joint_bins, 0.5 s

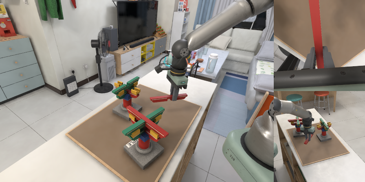R joints -62 -40 -104 129 -53 53 -10, 244 -318 887, 0 -1 -100, 3 -100 1, 15. Torso joints 477. Camera 524 233 1283, -16 -84 -53, -98 18 1

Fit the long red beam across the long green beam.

105 147 140 77 176 168 160 1 128
